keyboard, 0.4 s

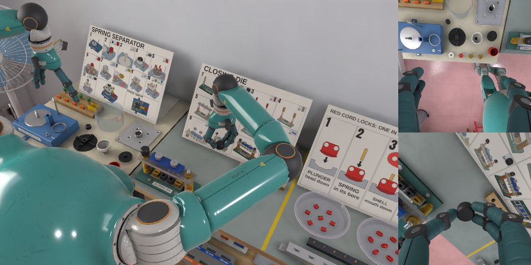R 90 836 804, 0 100 1, 91 -1 41, 21, tips 0 -20 145, 12 19 146, -12 18 147. L -416 666 852, 0 100 0, 87 0 -49, 126, tips 0 75 145, 12 -74 147, -12 -74 147. Base. Camera 1794, 2 70 71, 100 -3 0

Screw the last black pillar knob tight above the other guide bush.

R> a29 r6 s26 q38 x14
